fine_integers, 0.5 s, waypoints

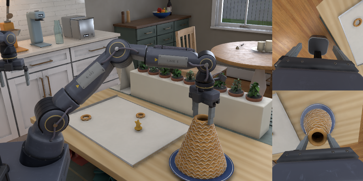R 55 -768 222, 0 0 -100, -87 -50 0, 66. L 443 49 275, 0 0 -100, 0 -100 0, 110. Base. Camera -877 -462 728, 93 -5 -37, -8 -100 -4
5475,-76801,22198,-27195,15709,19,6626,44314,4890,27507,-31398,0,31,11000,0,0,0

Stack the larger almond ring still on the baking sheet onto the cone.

5495,-76838,22543,-27198,15722,36,8026,44328,4891,27506,-31405,0,20,11000,0,0,-1
